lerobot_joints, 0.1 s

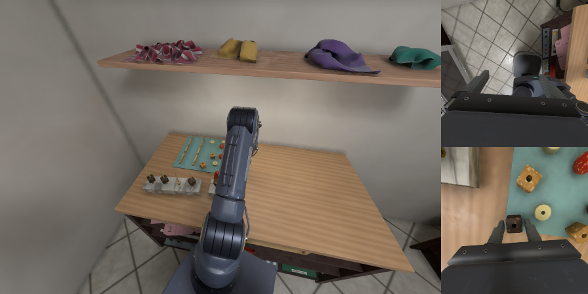R joints 73 34 -14 90 23 42 -129, 152 -635 836, 15 9 -98, 48 -88 0, 43. L joints -12 3 6 78 -20 105 13, 370 245 1285, 0 0 -100, 0 -100 0, 110. Torso joints 558. Base. Head -64 43. Camera 7 -76 1577, 32 -65 -69, -90 -44 0
{"right_j1.pos": 72.9, "right_j2.pos": 34.4, "right_j3.pos": -14.0, "right_j4.pos": 90.4, "right_j5.pos": 22.6, "right_j6.pos": 42.0, "right_j7.pos": -128.6, "right_grip.pos": 39, "left_j1.pos": -11.8, "left_j2.pos": 2.7, "left_j3.pos": 5.5, "left_j4.pos": 77.5, "left_j5.pos": -20.0, "left_j6.pos": 105.1, "left_j7.pos": 13.0, "left_grip.pos": 100, "t1.pos": 557.8, "forward.pos": 0.0, "left.pos": 0.0, "turn_left.pos": 0.0, "pan.pos": -64.1, "tilt.pos": 43.3}

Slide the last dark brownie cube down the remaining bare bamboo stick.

{"right_j1.pos": 73.0, "right_j2.pos": 34.2, "right_j3.pos": -13.8, "right_j4.pos": 90.8, "right_j5.pos": 22.8, "right_j6.pos": 41.4, "right_j7.pos": -128.9, "right_grip.pos": 23, "left_j1.pos": -11.8, "left_j2.pos": 2.7, "left_j3.pos": 5.5, "left_j4.pos": 77.5, "left_j5.pos": -20.0, "left_j6.pos": 105.1, "left_j7.pos": 13.0, "left_grip.pos": 100, "t1.pos": 557.8, "forward.pos": 0.2, "left.pos": 0.1, "turn_left.pos": 0.0, "pan.pos": -64.1, "tilt.pos": 43.3}
